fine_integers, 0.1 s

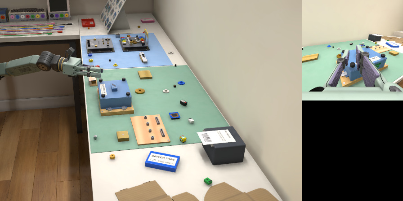R 842 1 901, 91 -42 -7, -42 -91 0, 18. Base. Camera 771 -1515 1578, 18 86 -48, 98 -19 2
84211,60,90119,20605,-4469,19161,1843,0,0,0

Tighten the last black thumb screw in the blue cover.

84555,-80,91365,22176,-4890,17713,2443,23,-9,0
